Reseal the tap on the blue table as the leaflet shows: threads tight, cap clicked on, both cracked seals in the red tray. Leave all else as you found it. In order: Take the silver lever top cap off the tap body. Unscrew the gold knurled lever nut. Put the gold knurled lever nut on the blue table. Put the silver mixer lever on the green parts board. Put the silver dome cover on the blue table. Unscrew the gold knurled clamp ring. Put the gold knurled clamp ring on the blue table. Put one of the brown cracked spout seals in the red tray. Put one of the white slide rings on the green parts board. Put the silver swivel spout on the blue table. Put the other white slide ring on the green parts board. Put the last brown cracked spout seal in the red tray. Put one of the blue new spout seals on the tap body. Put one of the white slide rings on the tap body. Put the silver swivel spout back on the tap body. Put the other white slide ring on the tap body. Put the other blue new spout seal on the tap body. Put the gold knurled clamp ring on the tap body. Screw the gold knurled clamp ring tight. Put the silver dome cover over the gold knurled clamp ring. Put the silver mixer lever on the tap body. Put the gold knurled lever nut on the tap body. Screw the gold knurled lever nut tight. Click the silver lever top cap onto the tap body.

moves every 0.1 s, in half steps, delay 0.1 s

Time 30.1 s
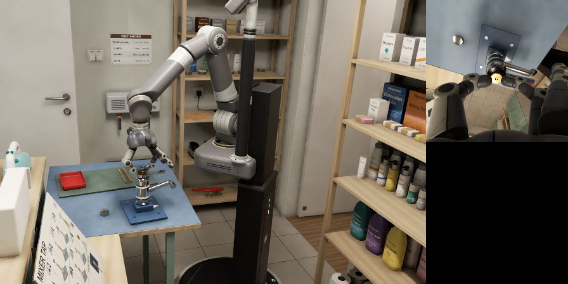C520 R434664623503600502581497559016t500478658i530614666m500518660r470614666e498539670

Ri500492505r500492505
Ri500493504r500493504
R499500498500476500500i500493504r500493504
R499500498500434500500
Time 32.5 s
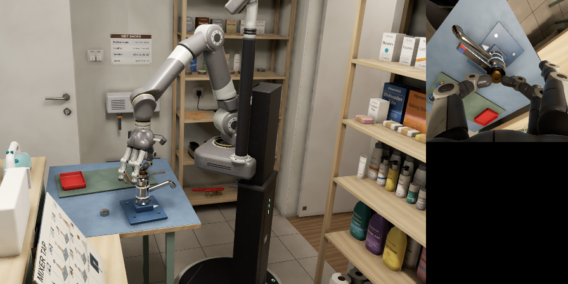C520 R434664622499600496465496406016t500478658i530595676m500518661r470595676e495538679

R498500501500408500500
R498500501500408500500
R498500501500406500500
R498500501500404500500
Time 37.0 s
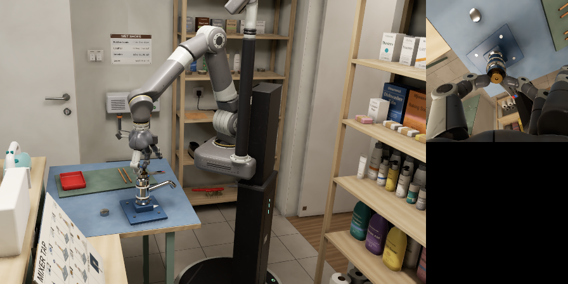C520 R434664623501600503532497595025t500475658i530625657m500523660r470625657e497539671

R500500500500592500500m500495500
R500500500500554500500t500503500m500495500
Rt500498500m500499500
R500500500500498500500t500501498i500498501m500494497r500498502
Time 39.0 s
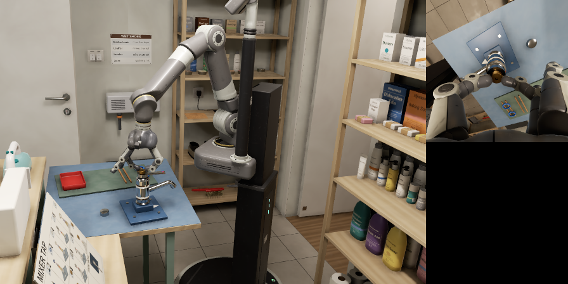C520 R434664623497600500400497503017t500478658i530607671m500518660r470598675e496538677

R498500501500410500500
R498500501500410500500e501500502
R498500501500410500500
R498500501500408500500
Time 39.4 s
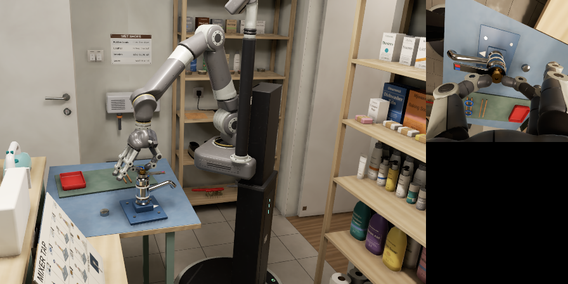C520 R434664623497600498423497436017t500478658i530607671m500518660r470598675e496538678

R498500501500408500500
R498500501500410500500
R498500501500410500500
R498500501500408500500
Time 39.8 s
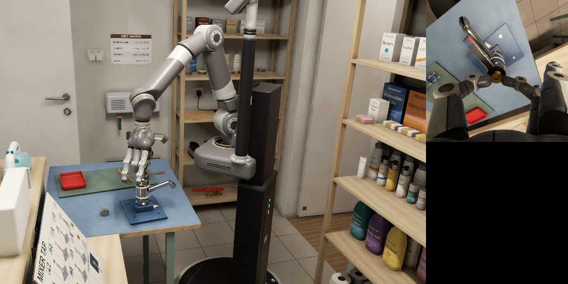C520 R434664623499600497484497401017t500478658i530607671m500518660r470598675e494538680

R498500501500406500500
R498500501500406500500
R498500501500406500500
R498500501500406500500
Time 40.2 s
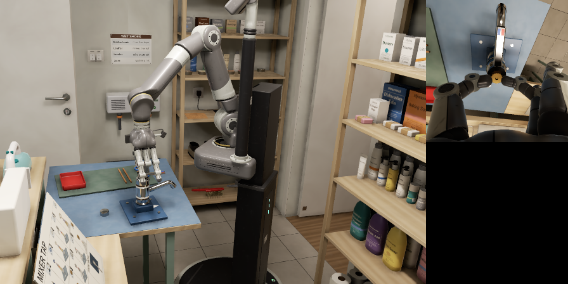C520 R434664623502600497554497416017t500478658i530607671m500518660r470598675e491539681

R498500501500404500500
R498500501500402500500
R500500500500420500500
R500500500500460500500
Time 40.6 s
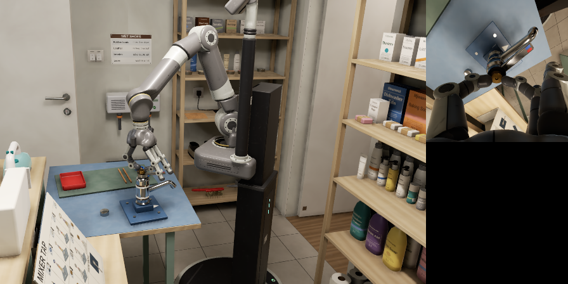C520 R434664623503600499597497476017t500479658i530607671m500519660r470598675e488540683

hold
hold
R500500500500500500500t500506497i500501499m500488494
R500500500500498500500t500502499i500501500m500495498
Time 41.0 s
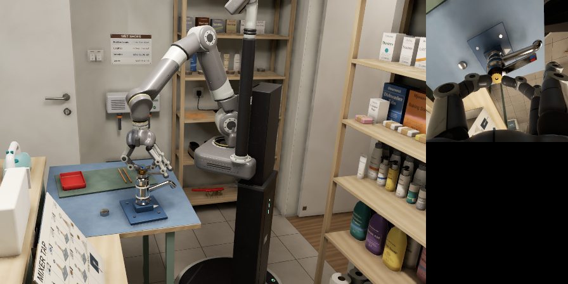C520 R434664623503600500600497494017t500479658i530607671m500519660r470598675e488540684

R500500500500496500500t500499500m500501500
R500500500500502500500t500498500i500501499m500502500
R498500501500542500500t500496500m500504500
R500500500500582500500i500499501m500504500
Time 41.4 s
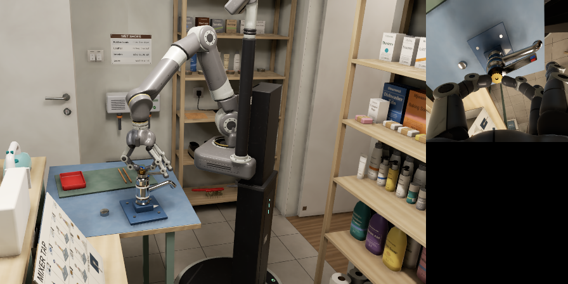C520 R434664623503600499599497489018t500478658i530607671m500519660r470598675e488540684

R500500500500596500500i500498502m500503500
R500500500500598500500i500507496m500502500r500510494
R500500500500598500500i500510493r500515491
R500500500500596500500i500514490r500515490
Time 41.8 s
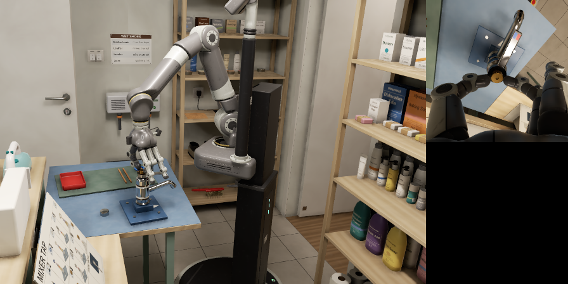C520 R434664622502600497566497425025t500475658i530608670m500523661r470603673e490539682

R500500500500594500500i500510492r500514490
R501500502499594498500i500506495r500511491
R501498502500592500500i500505496r500510492
R500498500500592500500
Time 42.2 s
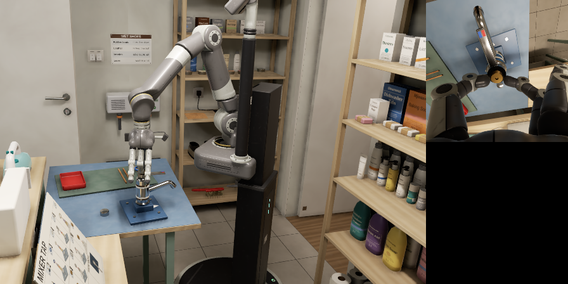C520 R434664623500600497497497400026t500474658i530618663m500523661r470619661e493538681

R500500500500592500500i500505496r500504497
R500500500500592500500i500504497
R500500500500592500500
R503500501500592500500
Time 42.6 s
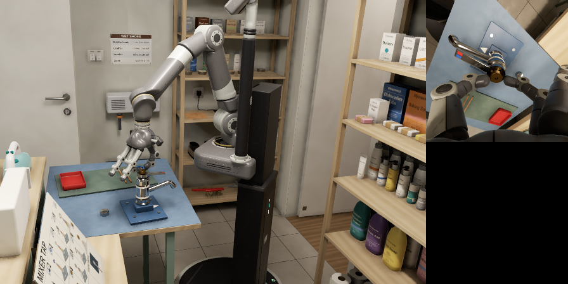C520 R434664623498600498432497427026t500474658i530623658m500523661r470625657e495538679

R501500502500592500500
R500500500500592500500
R500500500500592500500
R500500500500592500500
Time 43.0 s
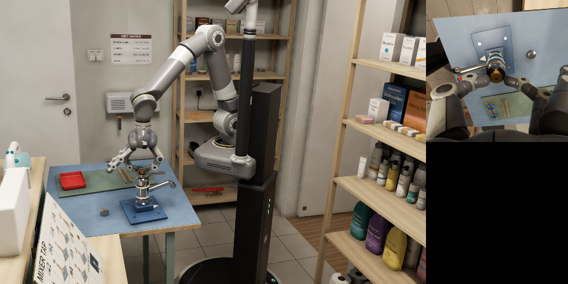C520 R434664623497600500400497491026t500474658i530624657m500523661r470624658e496538677

R500500500501592502500
R500500500501594502500
R502498499498594501500
R500498500498594501500
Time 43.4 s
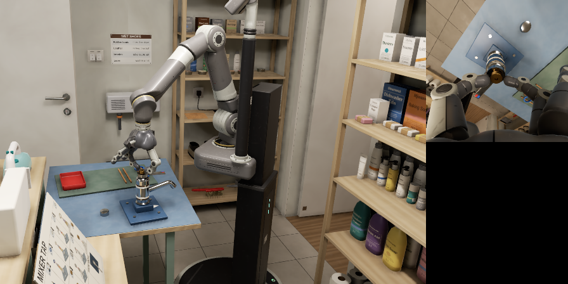C520 R434664623497600502420496560026t500474658i530625657m500523661r470624658e496538675

R501500502500596500500e505502484
R500500500500598500500
R501500497500598500500
R501500502500600500500
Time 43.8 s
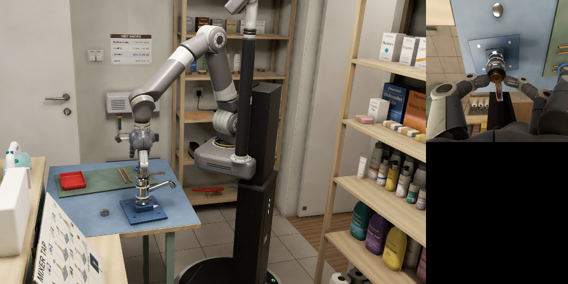C520 R434664623499600503484497599026t500474658i530625657m500523661r470624658e497538673

R501500502500600500500
R500500500500600500500t500505500m500494499
R500500500500600500500
R500500500500592500500
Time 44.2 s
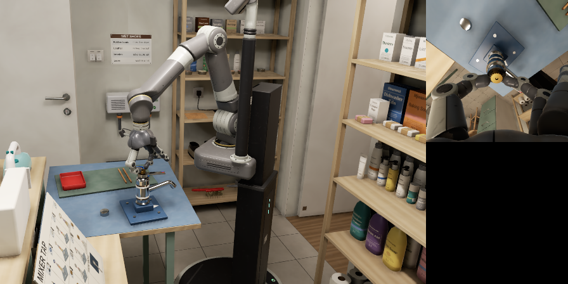C520 R434664623502600503559497581022t500476658i530625657m500521660r470624658e498539671

R500500500500556500500t500504500m500495500
R500500500500514500500t500498500m500499500
R500500500500496500500t500501498i500498502m500494497r500499501
R500502500500486500500t500504496i500493506m500490494r500495504
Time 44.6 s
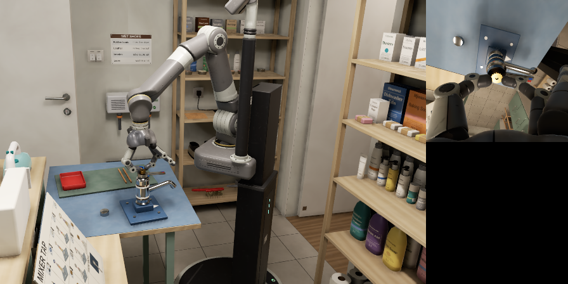C520 R434664623503600502582497557017t500478658i530625657m500519661r470624658e498539670

R498500501500452500500t500507496i500493506m500487493r500491507
R498500501500414500500i500492506r500492507
R498500501500398500500t500508496i500492506m500486493r500492506
R498500501500394500500i500492506r500492506
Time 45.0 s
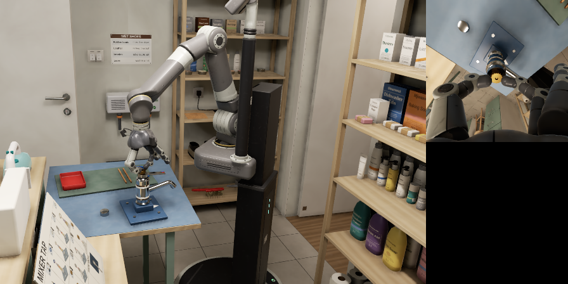C520 R434664623502600503548497588017t500478657i530616664m500518660r470616664e497539671

R497500499500396500500i500492505r500492505
R499500498500398500500i500492505r500492505
R499500498500400500500i500492505r500493504
R500500500500402500500i500492505r500493504
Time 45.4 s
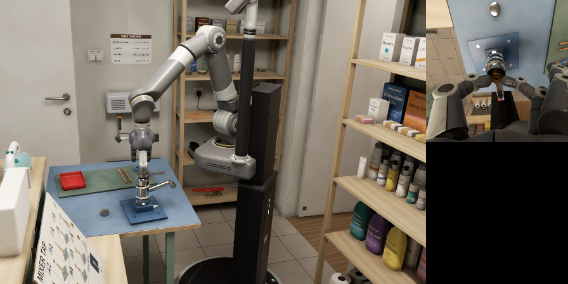C520 R434664623499600503469496595017t500478657i530607670m500518660r470606671e497539673

R500500500500402500500i500492505r500494503
R500500500500402500500
R500500500500404500500i500497501r500496502
R500500500500406500500r500496502
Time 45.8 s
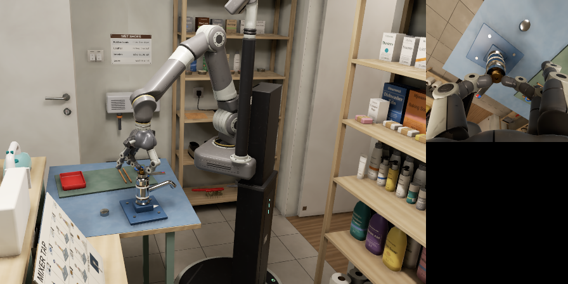C520 R434664623497600502412496547017t500478657i530599675m500518660r470600674e497538675

R500500500500406500500
R500500500500406500500i500497501
R500500500500408500500
R500500500500408500500
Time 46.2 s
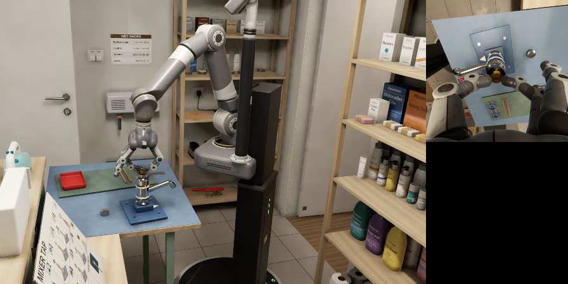C520 R434664623496600499403496476017t500478657i530597675m500518660r470597676e496538677

R500500500500408500500
R500500500500410500500
R500500500500410500500
R500500500500408500500e496502500
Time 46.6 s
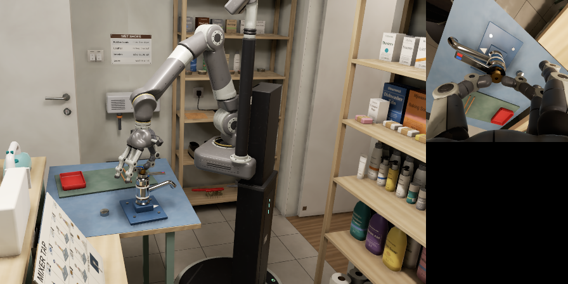C520 R434664623498600497443496418017t500478657i530595676m500518660r470596676e495538679

R500500500500410500500
R500500500500410500500
R500500500500408500500
R500500500500406500500
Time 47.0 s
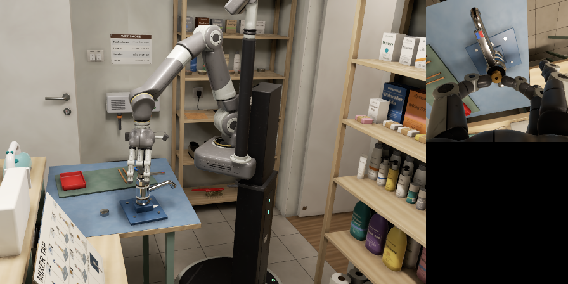C520 R434664622500600496511496401017t500478657i530595676m500518660r470596676e494538680

R498500501500406500500
R498500501500406500500
R498500501501404502500
R498500501501404502500
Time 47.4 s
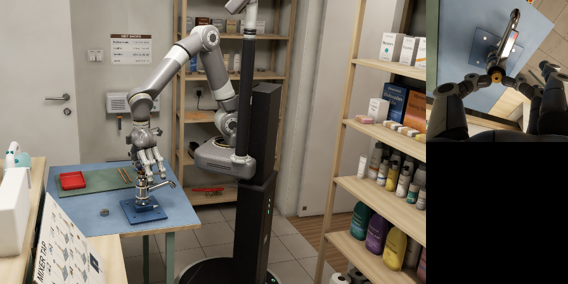C520 R434664622503600498575496434017t500478657i530595676m500518660r470596676e491539682

R498500501500402500500
R498500501500420500500
R498500501500462500500
hold
